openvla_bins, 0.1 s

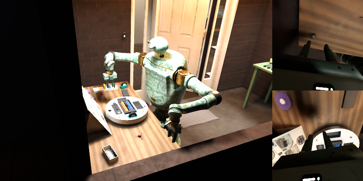R -225 -39 1790, -3 88 48, 90 -19 40, 34. L 226 303 1315, -3 87 49, -37 -47 81, 46. Base. Camera 1022, 3 -87 -49

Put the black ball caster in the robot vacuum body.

128 128 128 128 128 128 80 130 139 132 128 128 128 106 128 128 128
